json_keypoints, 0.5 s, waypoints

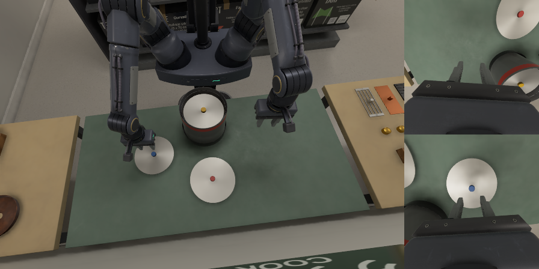R 511 -237 117, 0 0 -100, 0 -100 0, 40. L 477 220 237, 0 0 -100, 0 -100 0, 40. Base. Camera 773 17 831, -40 -3 -92, 1 100 -4
{"right": {"points": [511.4, -237.0, 237.0, 510.7, -206.9, 117.0, 511.0, -266.8, 116.9]}, "left": {"points": [477.2, 219.5, 356.8, 477.1, 189.8, 236.7, 476.8, 249.5, 236.8]}, "base": [0.0, 0.0, 0.000]}

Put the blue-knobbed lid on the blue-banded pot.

{"right": {"points": [509.4, -236.7, 143.0, 508.7, -207.6, 22.8, 508.9, -267.5, 23.2]}, "left": {"points": [477.1, 219.1, 356.9, 477.2, 189.4, 236.9, 476.9, 249.1, 236.9]}, "base": [0.1, -0.1, 0.000]}
